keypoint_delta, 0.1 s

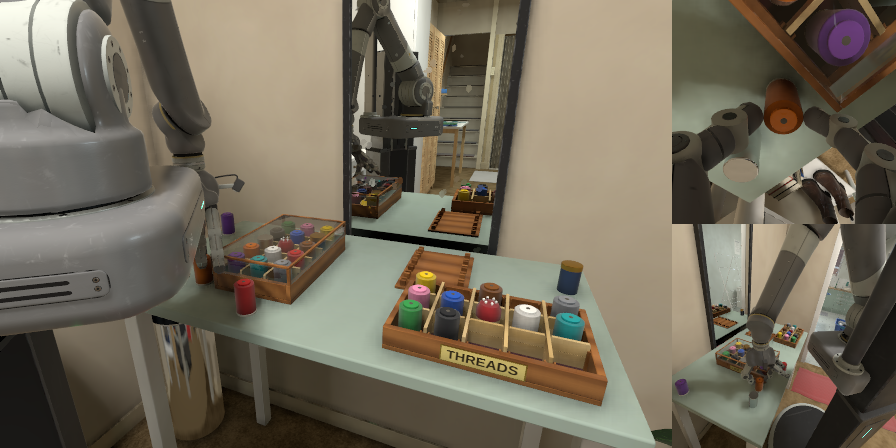R -287 308 725, 1 100 -4, 35 -4 -94, 36, tips 0 -31 176, 30 125 157, 0 28 178, -30 121 160. Base. Camera 375, 0 32 95, 100 1 0

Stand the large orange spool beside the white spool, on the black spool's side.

R500500500506499482494500516t500507498i500497503m500487496r500502498 B500500500
